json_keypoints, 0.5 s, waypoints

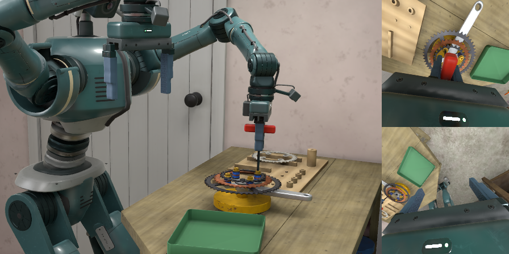R 436 -400 1205, 0 1 -100, -39 -92 0, 110. L 510 80 1010, -1 0 -100, 22 -98 0, 18. Base. Camera 945 -1261 1339, -42 89 -20, 90 43 1
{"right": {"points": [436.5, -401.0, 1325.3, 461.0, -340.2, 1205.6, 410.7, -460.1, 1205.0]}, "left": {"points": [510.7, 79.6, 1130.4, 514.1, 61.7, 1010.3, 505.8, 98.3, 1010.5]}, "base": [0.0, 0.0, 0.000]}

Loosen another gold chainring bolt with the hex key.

{"right": {"points": [436.0, -400.5, 1325.4, 460.6, -339.8, 1205.7, 410.4, -459.7, 1205.1]}, "left": {"points": [503.2, 71.1, 1152.3, 500.3, 62.8, 1032.2, 503.8, 82.4, 1032.4]}}
